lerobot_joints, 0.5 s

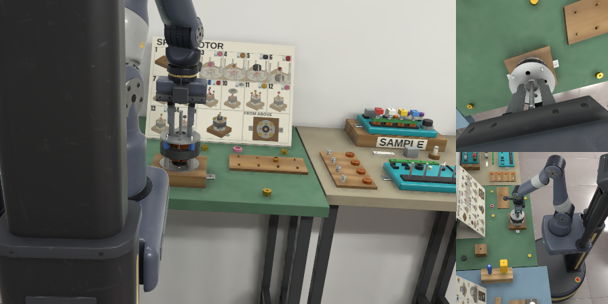R joints 24 23 119 0 38 -22, 333 -122 116, 0 0 -100, -4 -100 0, 30. Torso joints 521. Base. Camera -681 -148 491, 92 -8 -38, -6 -100 7
{"j1.pos": 24.2, "j2.pos": 23.2, "j3.pos": 118.8, "j4.pos": 0.1, "j5.pos": 38.2, "j6.pos": -21.7, "grip.pos": 27, "t1.pos": 521.3, "forward.pos": 0.0, "left.pos": 0.0, "turn_left.pos": 0.0}

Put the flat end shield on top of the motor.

{"j1.pos": 24.1, "j2.pos": 23.4, "j3.pos": 118.8, "j4.pos": 0.0, "j5.pos": 38.0, "j6.pos": -21.6, "grip.pos": 41, "t1.pos": 521.2, "forward.pos": 0.0, "left.pos": 0.0, "turn_left.pos": 0.0}
